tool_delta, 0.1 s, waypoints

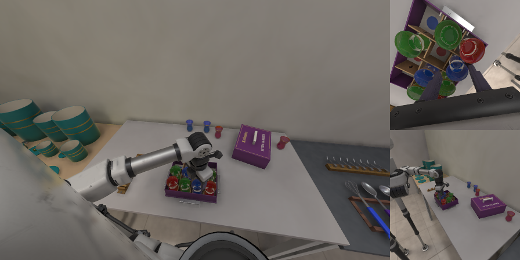R 13 527 280, 0 100 0, 61 0 -79, 59. Base. Camera 632, 0 65 76, 100 0 0

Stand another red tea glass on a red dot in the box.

R516490486500500500514 B500500500
